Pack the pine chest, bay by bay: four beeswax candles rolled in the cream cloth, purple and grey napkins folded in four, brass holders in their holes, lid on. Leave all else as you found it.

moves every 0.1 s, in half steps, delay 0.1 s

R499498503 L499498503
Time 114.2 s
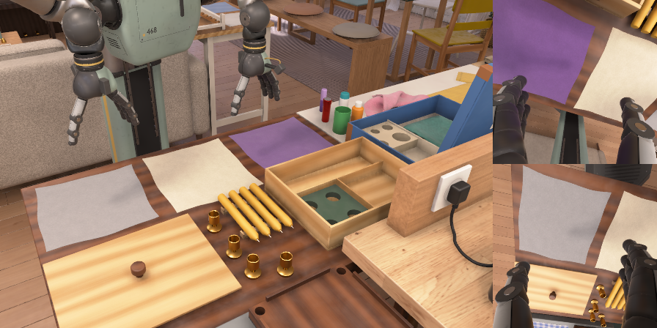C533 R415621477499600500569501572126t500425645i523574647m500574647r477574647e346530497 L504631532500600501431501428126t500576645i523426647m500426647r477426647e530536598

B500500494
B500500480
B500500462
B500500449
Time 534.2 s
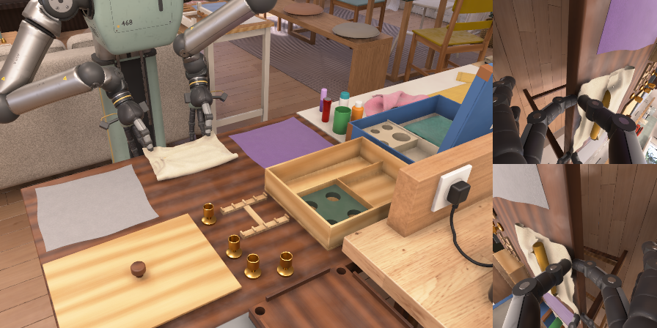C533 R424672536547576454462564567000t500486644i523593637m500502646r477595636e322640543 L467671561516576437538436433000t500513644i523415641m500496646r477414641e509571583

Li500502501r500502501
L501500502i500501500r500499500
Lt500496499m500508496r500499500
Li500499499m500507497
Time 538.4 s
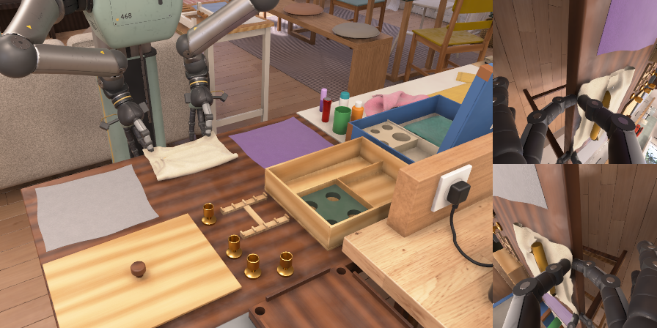C533 R425672536547575454462564567000t500485644i523589639m500502646r477590639e362588504 L467672561516576437538436433000t500513644i523408637m500496646r477408638e511570585

Ri500501499r500501499
R499498503501500502500r500501499e506488499 L499498503500500500500
R501496502504500503500i500501499e508472498 L501498502503500501500
R503494501507500505500t500505498m500492496e507454492 L502496499506500504500
R502494499511500508500t500504499i500501500m500493497 L502494499513500507500e551478544
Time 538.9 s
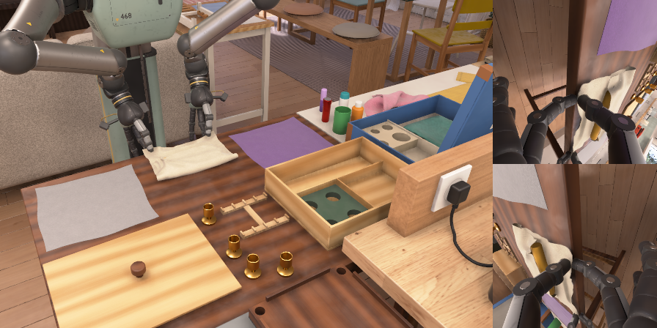C533 R425672536546577456461562568000t500485644i523590638m500502646r477590638e363586503 L467672561516577438539438432000t500513644i523408637m500496646r477408638e512569585

R504492498516500510500 L503492496516500510500m500509496e565490557
R505490497519500511500i500501500r500501499 L504490494519500511500e563500562
R507488496520498512500 L503488492520502512500e552494559
R506486495520498512500i500501499m500492496 L503486492520502512500e537486546
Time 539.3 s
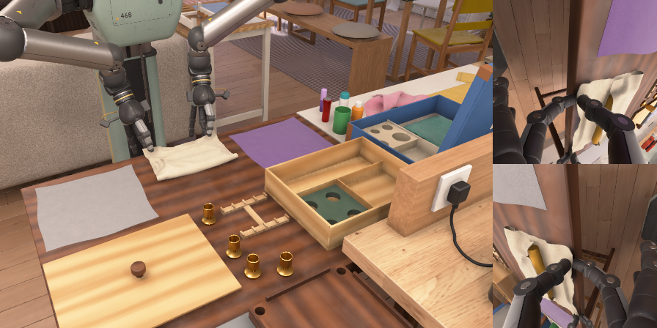C533 R425670535540585465457551575000t500486644i523591638m500502646r477591638e358578502 L468671561511585449543450425000t500512644i523408637m500495647r477408638e523566595

R504486494522500511500t500505498m500491496 L504484489520500512500e524480535
R504484494522500511500t500506498i500499501m500490495r500499501 L504480489520500512500e519474529
R504482494522500511500i500495503r500495503 L503480492521500514500t500496498m500510495e514474524
R505478493520500512500t500505498i500493504m500492496r500494504 L504478491520500512500t500495498i500502501m500511495r500502501
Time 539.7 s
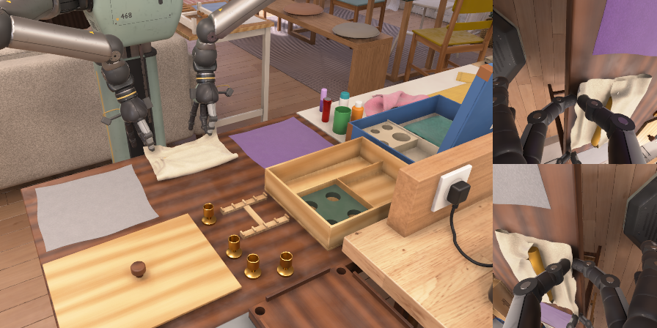C533 R426668533532593480453534581000t500485645i523592638m500501646r477591638e354571502 L469668559502593462547466419000t500513644i523408638m500496647r477408638e528562603

R505478493520500512500i500495503r500493504 L505478493519500511500i500504502r500505503
R506478490516500510500i500495503r500493504 L507476492516500510500t500496499i500506503m500509496r500506504
R505478488513500507500i500495503 L506478490513500507500i500507504r500507504
R505478488510500506500 L506478490510500506500i500506503
